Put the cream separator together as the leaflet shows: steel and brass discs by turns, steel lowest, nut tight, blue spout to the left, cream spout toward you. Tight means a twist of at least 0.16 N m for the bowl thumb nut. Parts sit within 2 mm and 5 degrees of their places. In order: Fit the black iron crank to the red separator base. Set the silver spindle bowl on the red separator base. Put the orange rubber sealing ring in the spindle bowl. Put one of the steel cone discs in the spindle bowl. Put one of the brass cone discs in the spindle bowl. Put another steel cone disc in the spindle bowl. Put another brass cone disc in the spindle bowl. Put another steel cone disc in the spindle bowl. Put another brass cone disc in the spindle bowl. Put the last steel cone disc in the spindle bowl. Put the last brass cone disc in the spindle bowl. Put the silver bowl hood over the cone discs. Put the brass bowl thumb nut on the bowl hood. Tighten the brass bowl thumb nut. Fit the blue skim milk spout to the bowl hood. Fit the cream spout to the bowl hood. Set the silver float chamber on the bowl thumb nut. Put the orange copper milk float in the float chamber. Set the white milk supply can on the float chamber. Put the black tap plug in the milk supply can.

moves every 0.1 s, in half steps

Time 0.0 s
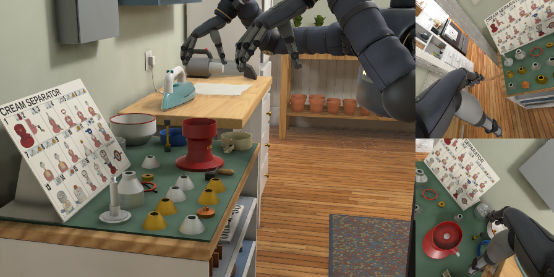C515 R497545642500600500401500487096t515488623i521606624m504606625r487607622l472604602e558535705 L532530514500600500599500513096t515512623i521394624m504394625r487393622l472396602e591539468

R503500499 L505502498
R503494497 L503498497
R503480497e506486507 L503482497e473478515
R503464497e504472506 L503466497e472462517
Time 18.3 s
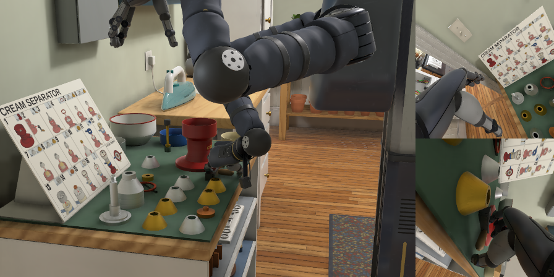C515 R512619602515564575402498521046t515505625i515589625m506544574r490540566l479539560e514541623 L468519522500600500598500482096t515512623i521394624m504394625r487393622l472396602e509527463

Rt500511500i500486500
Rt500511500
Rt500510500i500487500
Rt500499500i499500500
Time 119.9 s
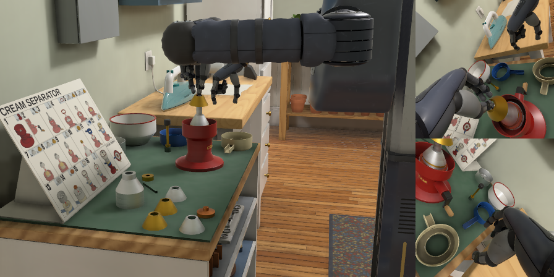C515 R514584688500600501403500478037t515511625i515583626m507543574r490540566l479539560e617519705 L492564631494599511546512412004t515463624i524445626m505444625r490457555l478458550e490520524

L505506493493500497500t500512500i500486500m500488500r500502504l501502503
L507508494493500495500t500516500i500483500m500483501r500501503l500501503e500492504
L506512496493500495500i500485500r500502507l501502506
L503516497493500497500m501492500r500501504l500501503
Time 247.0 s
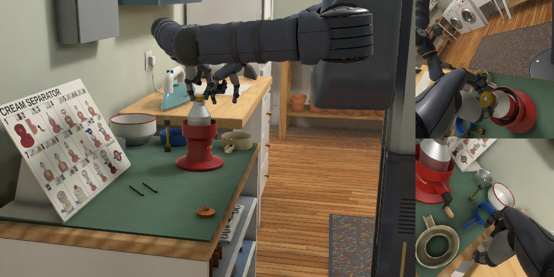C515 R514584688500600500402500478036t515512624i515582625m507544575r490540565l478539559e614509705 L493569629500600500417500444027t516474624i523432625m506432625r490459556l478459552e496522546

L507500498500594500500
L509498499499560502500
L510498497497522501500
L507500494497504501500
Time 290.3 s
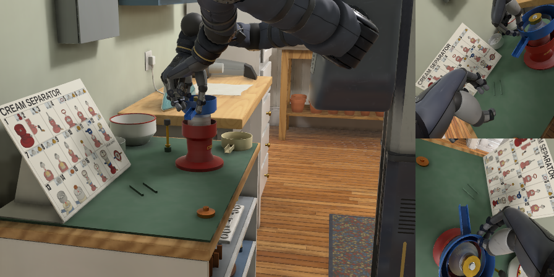C515 R483572620521596517425527440000t515540624i524553625m506554625r490543556l478542551e541530689 L489562560500600500579500439039t515481624i523426625m506426625r490459566l479460559e511487468

R506522502499498502500
R504534501
R502532501
R503520499
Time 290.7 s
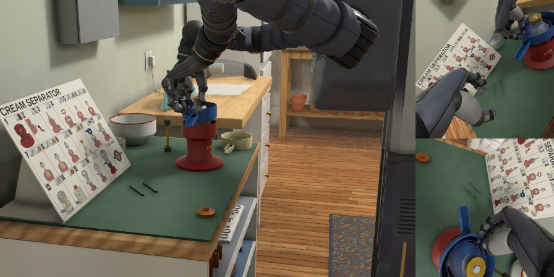C515 R483577620520596517425526439000t515540624i524553625m506554625r490543556l478542551e543533689 L489562560500600500579500439039t515481624i523426625m506426625r490459566l479460559e511487468

R503510499
Rt502516494m500493496
hold
hold
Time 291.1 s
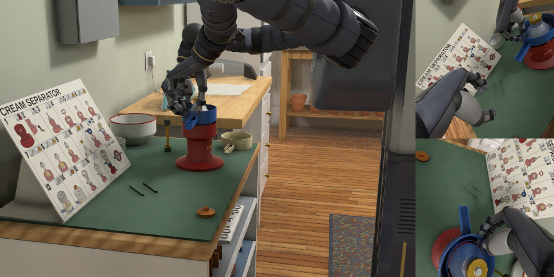C515 R483578620520596517425526439000t515540624i524553625m506554625r490543556l478542551e543534689 L489562560500600500579500439039t515481624i523426625m506426625r490459566l479460559e511487468

R504506500
R504510500
R504512501
R502512501
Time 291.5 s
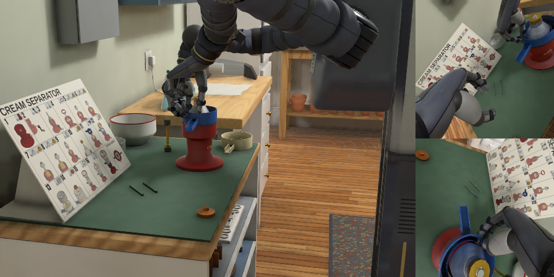C515 R483580620520596517425526439000t515540624i524553625m506554625r490543556l478542551e543535689 L489562560500600500579500439039t515481624i523426625m506426625r490459566l479460559e511487468

hold
hold
hold
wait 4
R504502501
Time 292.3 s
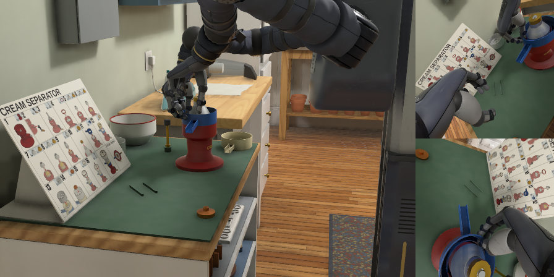C515 R483581620520596517425526439000t515540624i524553625m506554625r490543556l478542551e543535689 L489562560500600500579500439039t515481624i523426625m506426625r490459566l479460559e511487468

hold
hold
R504504501t501508497i499496498m500496498
Rt501500500i500499500m500499500
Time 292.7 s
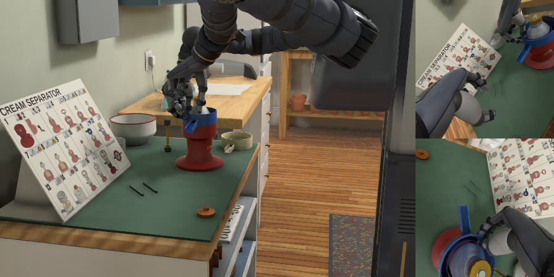C515 R483581620520596517425526439000t515540624i524553625m506554624r490543556l478542551e543535689 L489562560500600500579500439039t515481624i523426625m506426625r490459566l479460559e511487468

Rt500498500i500502500m500502500
Rt500498500i500503500m500503500
hold
hold
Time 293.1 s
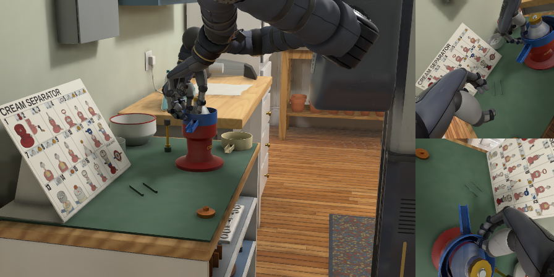C515 R483581621520596517425527439004t516537624i524556625m506557624r490543556l478542551e543535689 L489562560500600500579500439039t515481624i523426625m506426625r490459566l479460559e511487468

hold
R503500499
Re493496495
hold
hold
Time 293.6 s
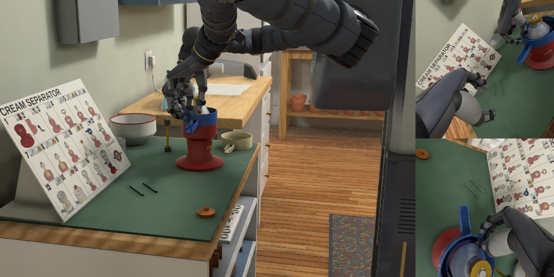C515 R483581620520596517425526439005t516537624i524556625m506557625r490543556l478542551e543534689 L489562560500600500579500439039t515481624i523426625m506426625r490459566l479460559e511487468

hold
Rt499504501i500497501m500496501r500497510l501497509
hold
Rt500505500i500496500m500496500
Rt501505498i499498499m500499499l500500502
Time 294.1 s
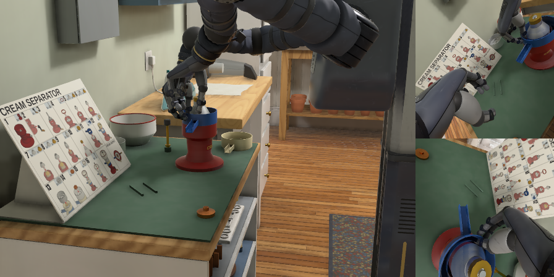C515 R483581620520596517425526439001t515538626i524554626m507554626r490540565l479538559e543534689 L489562560500600500579500439039t515481624i523426625m506426625r490459566l479460559e511487468

Rt501511496i499496498m499496497r500500499l500501498
Rt502518493i498493497m499493496r500500497l501500497
Rt502518493i498492497m499492496l501500497
Rr500500497l501500497
